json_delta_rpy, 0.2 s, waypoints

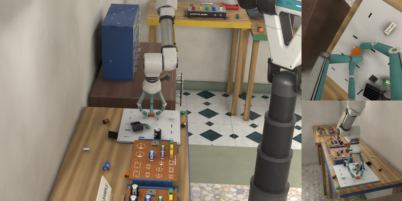R 209 -528 25, -25 -25 -94, 62 70 -35, 42, tips 0 23 184, 25 15 199, -25 14 200. Base. Camera 1498 843 1033, -61 -65 -45, -74 67 2

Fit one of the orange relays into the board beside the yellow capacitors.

{"arm": {"position": {"x": 2.5, "y": 1.8, "z": 6.9}, "rotation": {"roll": -8.6, "pitch": 7.9, "yaw": -1.4}, "thumb": {"thumb_x": 0.0, "thumb_y": 0.1, "thumb_z": -0.3}, "index": {"index_x": 0.0, "index_y": 0.1, "index_z": -0.1}, "middle": {"middle_x": 0.3, "middle_y": 0.0, "middle_z": 0.0}}, "base": {"forward": 0.1, "left": -0.1, "turn_left": 0.0}}
